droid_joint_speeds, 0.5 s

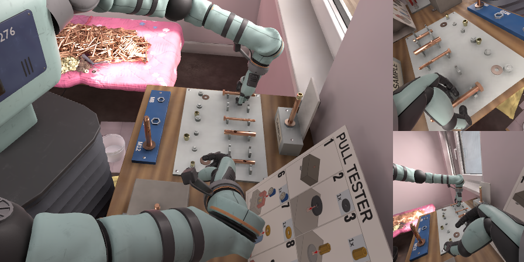R joints 95 23 -105 61 -18 68 121, 437 95 176, -78 27 -57, 33 95 0, 21, tips 13 16 104, 13 62 106, 5 37 62. L joints 30 67 -31 61 121 -105 -36, 379 532 10, -45 31 -84, -31 83 47, 13, tips 14 -21 91, 14 -57 91, 6 -37 62. Torso joints 262. Base. Camera 576 -256 668, -27 64 -72, 90 43 4

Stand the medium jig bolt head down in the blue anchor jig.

[0.00, 0.00, 0.00, 0.00, 0.00, 0.00, 0.00, 0.74, 0.000, 0.000, 0.000, 0.000, 0.000, 0.000, 0.000, 0.000, 0.000, 0.01, -0.01, 0.00, -0.02, -0.01, 0.00, -0.01, 0.93, 0.002, -0.015, 0.002, 0.003, 0.010, 0.002, -0.001, 0.000, 0.000, 0.000, 0.000, 0.000, 0.000]
